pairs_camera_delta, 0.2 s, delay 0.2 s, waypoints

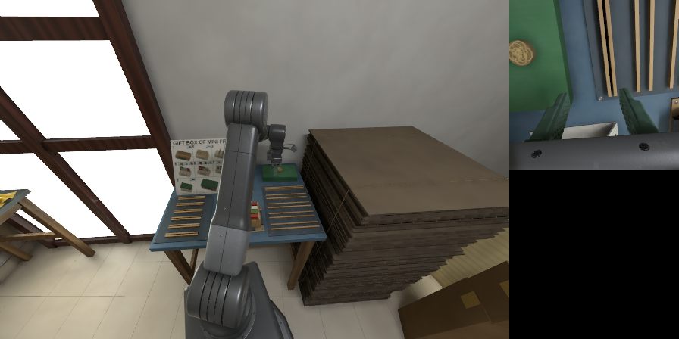R 106 6 918, 0 78 63, 2 63 -78, 56. Base. Camera 1530, 0 -77 -63

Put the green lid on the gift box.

position x=+22 y=-29 z=+38 rotation rx=+0.4 ry=-2.5 rz=-2.0 grip=+1
